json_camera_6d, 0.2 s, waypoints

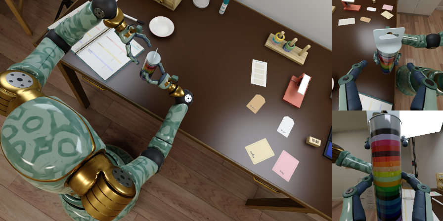R -60 -146 800, -72 -59 -36, 48 -80 36, 37, tips 0 -24 96, 0 23 96. L -72 -178 745, 54 59 60, -47 80 -36, 63, tips 0 37 96, 0 -37 97. Camera 911, 11 -35 -93
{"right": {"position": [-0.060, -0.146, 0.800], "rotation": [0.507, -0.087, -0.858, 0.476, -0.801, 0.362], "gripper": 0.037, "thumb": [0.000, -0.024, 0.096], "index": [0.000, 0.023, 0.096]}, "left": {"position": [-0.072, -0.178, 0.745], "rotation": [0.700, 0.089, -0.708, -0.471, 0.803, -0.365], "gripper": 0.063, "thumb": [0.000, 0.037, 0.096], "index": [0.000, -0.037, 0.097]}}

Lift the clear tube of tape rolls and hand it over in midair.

{"right": {"position": [-0.060, -0.146, 0.800], "rotation": [0.507, -0.086, -0.858, 0.476, -0.801, 0.362], "gripper": 0.022, "thumb": [0.000, -0.019, 0.095], "index": [0.000, 0.015, 0.095]}, "left": {"position": [-0.054, -0.161, 0.760], "rotation": [0.702, 0.084, -0.707, -0.470, 0.801, -0.371], "gripper": 0.059, "thumb": [0.000, 0.035, 0.096], "index": [0.000, -0.033, 0.097]}}
